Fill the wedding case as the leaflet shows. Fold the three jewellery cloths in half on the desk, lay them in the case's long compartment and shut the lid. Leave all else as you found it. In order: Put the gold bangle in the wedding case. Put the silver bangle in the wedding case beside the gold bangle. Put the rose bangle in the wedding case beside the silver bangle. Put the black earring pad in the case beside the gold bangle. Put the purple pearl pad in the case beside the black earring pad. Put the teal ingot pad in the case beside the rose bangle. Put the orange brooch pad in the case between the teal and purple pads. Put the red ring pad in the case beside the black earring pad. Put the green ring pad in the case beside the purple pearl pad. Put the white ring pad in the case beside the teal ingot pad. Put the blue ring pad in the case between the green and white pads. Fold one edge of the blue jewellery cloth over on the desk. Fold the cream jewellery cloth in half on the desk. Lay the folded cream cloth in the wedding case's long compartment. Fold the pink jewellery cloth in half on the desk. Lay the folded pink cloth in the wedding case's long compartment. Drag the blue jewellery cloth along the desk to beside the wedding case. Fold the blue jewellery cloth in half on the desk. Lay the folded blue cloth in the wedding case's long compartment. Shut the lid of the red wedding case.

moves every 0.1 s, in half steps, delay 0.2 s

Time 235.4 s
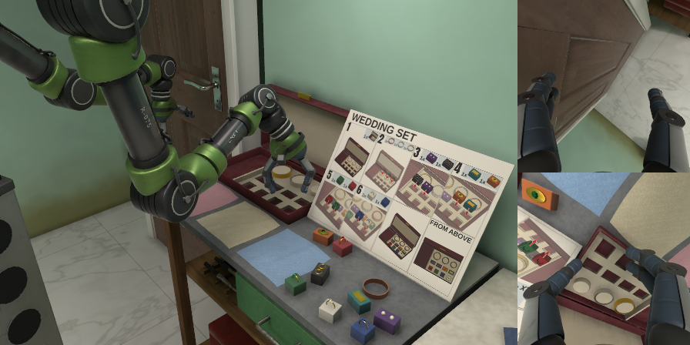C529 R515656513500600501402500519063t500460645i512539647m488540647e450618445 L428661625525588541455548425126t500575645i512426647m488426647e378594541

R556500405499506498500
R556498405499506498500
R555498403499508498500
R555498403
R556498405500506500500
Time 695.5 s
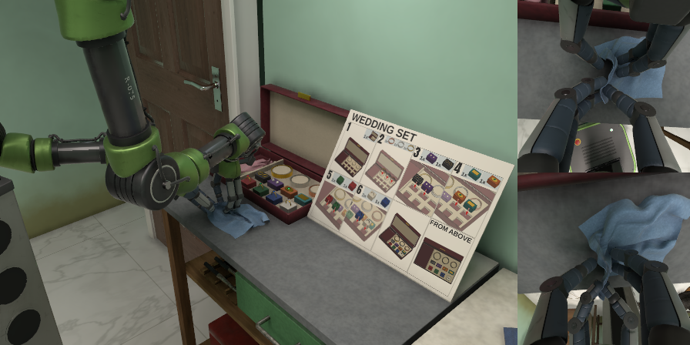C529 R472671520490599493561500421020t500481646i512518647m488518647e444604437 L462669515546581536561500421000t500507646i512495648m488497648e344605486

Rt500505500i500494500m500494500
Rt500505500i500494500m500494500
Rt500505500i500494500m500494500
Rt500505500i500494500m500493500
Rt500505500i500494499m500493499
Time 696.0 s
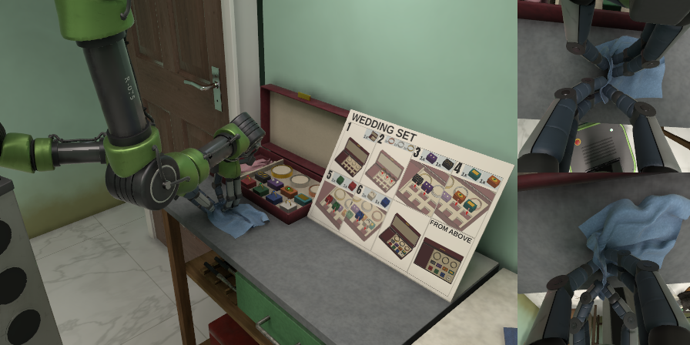C529 R472671520490599493561500421002t500490646i512509647m488508647e444604437 L462669515546581536561500421000t500507646i512495648m488497648e344605486

Rt500506500i500494499m500494499
Rt500506499
Rt500503499i500497499
Rt500504498i500496498m500495498
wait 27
R500498500
R503496503
R506494507501500498500
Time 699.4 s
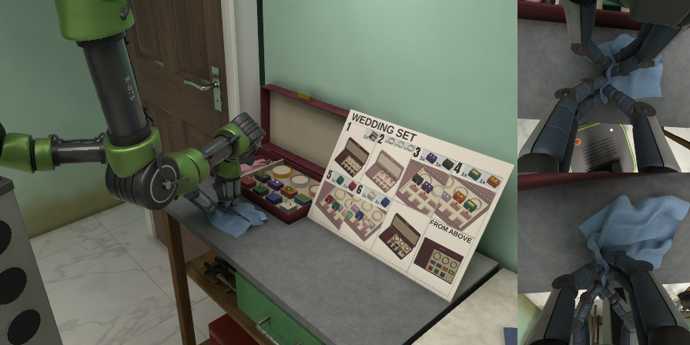C529 R472671520490599493561500421000t500493647i512505648m488504648e444604437 L462669515546581536561500421000t500507646i512495648m488497648e344605486

R506494509
R506494509501500498500
R508494508501500498500
R508494508
R509492510503500497500
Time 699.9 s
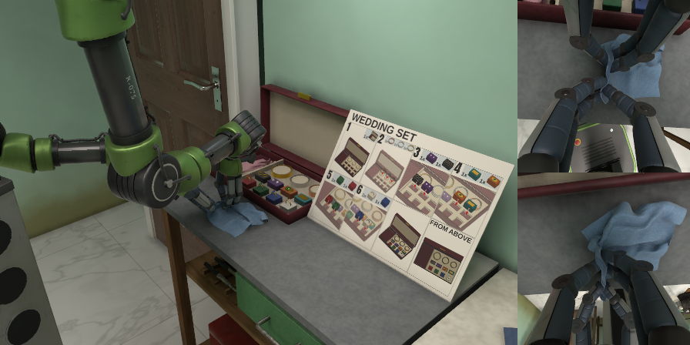C529 R474670522491599493561500421000t500493647i512505648m488504648e445604438 L462669515546581536561500421000t500507646i512495648m488497648e344605486

R497500497502500499500 L498498499
R494500493
hold
R498498499
hold
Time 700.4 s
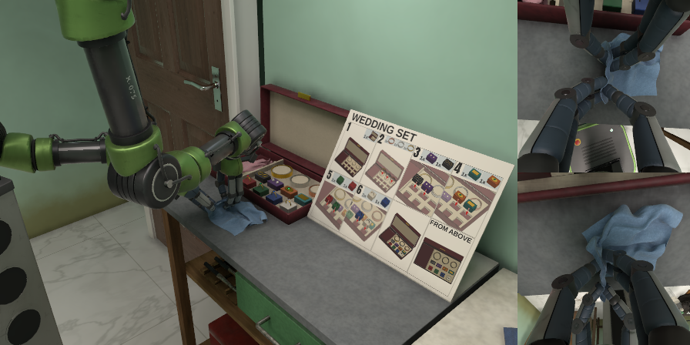C529 R474670522492600494561500421000t500493647i512505648m488505648e445604438 L462669515546581536561500421000t500507646i512495648m488497648e344605486

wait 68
R498498499499500498500t500505498i500495499m500494498
Rt500509496i500492497m500490496
R498498499501500498500t500514493i500488495m500487494
Rt500518491i500485493m500484492
hold
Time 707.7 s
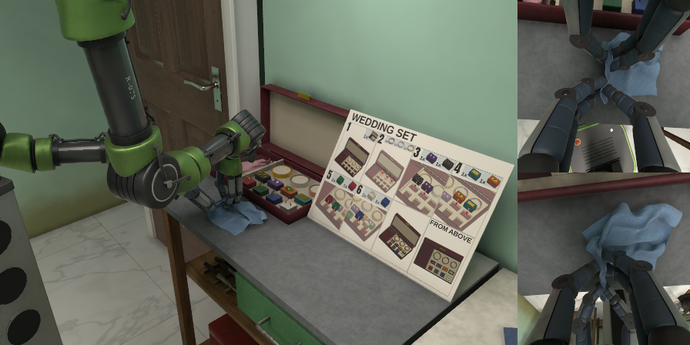C529 R474670522493600494561500421000t500493647i512504648m488504648e445604438 L462669515546581536561500421000t500507646i512495648m488497648e344605486

Rt500517491
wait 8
R500498500
R502498501
R505498505501500498500
R508496506
R508496508
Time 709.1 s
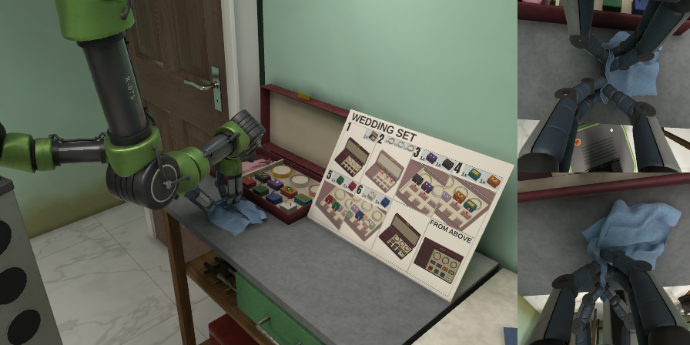C529 R474670522493600495561500421000t500494646i512503648m488503648e444604438 L462669515546581536561500421000t500507646i512495648m488497648e344605486

R508496508501502498500 L497500497
R499498498500500500500 L498498499500500500500
R495498497501500498500
hold
hold
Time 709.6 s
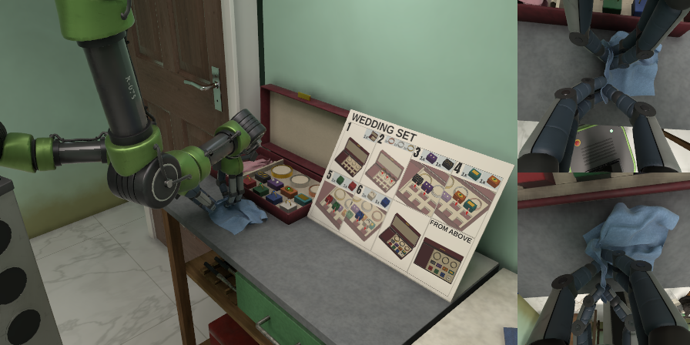C529 R475670523494600495561500421000t500495646i512504648m488503648e445604438 L462668516547581536561500421000t500507646i512495648m488497648e345605486

R500498500500500500500
hold
hold
hold
hold
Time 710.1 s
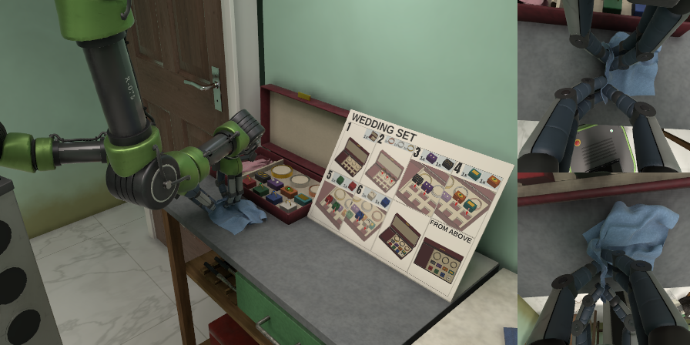C529 R475670523494600495561500421000t500495646i512503648m488503648e444604438 L462668516547581536561500421000t500507646i512495648m488497648e344605486

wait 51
Rt500515492i500487493m500487493
R500498500501500498500t500508496i500494496m500494496
Rt500498499i500503498m500503498
Rt500494500i500506499m500506499
Rt500493501i500506500m500506499
Ri500505500m500505499
Rt500499500i500502500m500502500
hold
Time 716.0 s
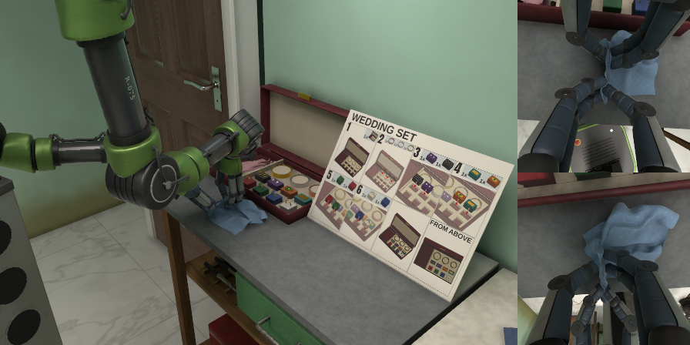C529 R475670523495600496561500421002t500490645i512509646m488508647e444604437 L462668515546581536561500421000t500507646i512495648m488497648e344605486

Ri500499500
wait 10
R500500500498500501500
R505498503497500503500
R508498506
R508498508 L500500500
R508500508502500499500
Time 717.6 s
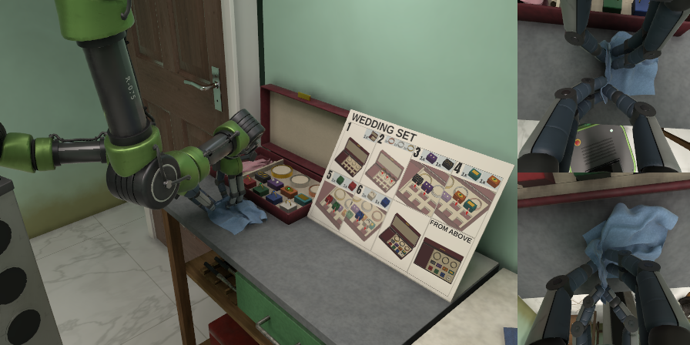C529 R475670523495600495562499421004t500489645i512510646m488510647e445604438 L462668515546581536561500421000t500507646i512495648m488497648e344605486

R508498506
R508498506501500498500
R508498506501500498500
R508500508501500498500
R508500508501500498500
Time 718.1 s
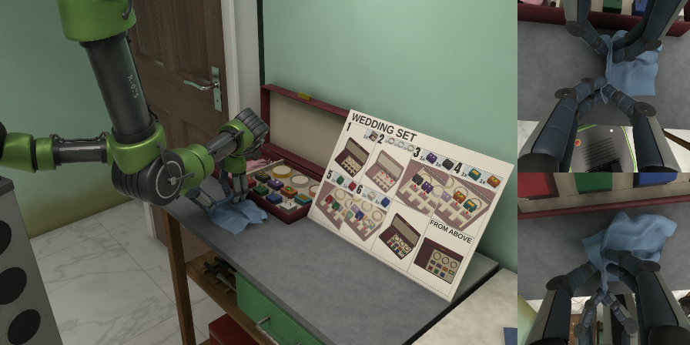C529 R477670525494600495561500421004t500489645i512510646m488510647e446604440 L462668516546581536561500421000t500507646i512495648m488497648e345605486

R510498508501500498500
R510498506503500497500
R505498505
hold
hold
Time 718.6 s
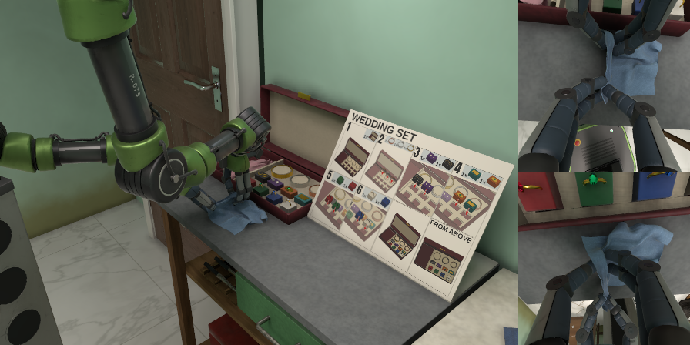C529 R480670527496600496562499421004t500489645i512510646m488510647e447603442 L462669516546581536561500421000t500507646i512495648m488497648e345605486

hold
R499498498
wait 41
R500498500
R503498503
R505496505
R508496506501500498500
R508496506
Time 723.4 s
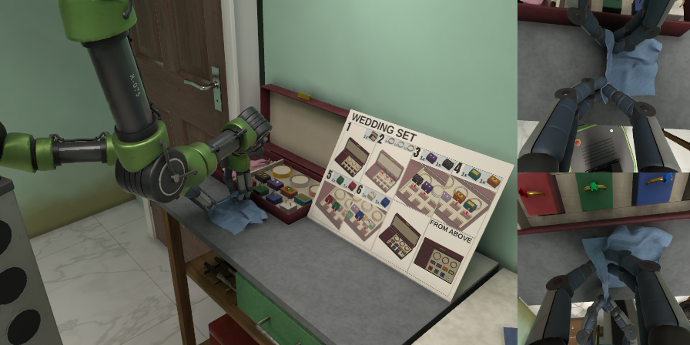C529 R480670527497600497562500421004t500489645i512510646m488510647e447603442 L462668515546581536561500421000t500506646i512495648m488497648e345605486

R508496508
R508494508501500498500
R508494508
R508494506501500498500
R508494506501502498500
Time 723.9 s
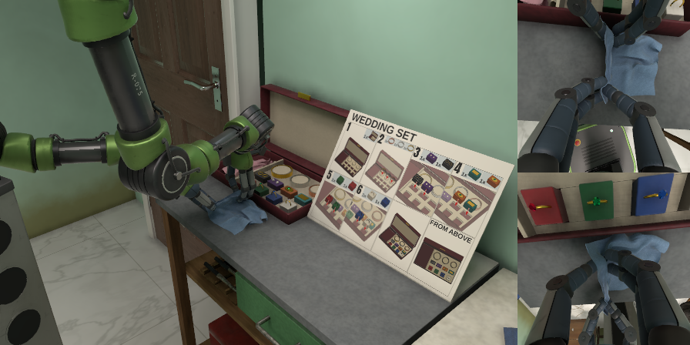C529 R482669529498600498562500421004t500489645i512510646m488510647e449603444 L462668515546581536561500421000t500506646i512495648m488497648e345605486

R505496505
hold
hold
hold
hold
